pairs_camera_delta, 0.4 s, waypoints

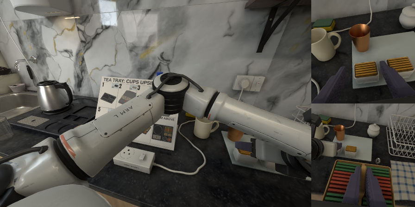R 429 121 93, 21 25 94, 96 11 -24, 12. L 334 152 400, 21 25 95, 96 12 -24, 76. Base. Head 45 26. Camera 404, 0 -90 -43

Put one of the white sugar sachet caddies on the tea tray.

R: position x=+0 y=+0 z=+0 grip=-11 | L: position x=+11 y=+32 z=+45 rotation rx=+0.0 ry=+0.1 rz=+0.0 | base forward=+0 left=+0 turn_left=+0.0
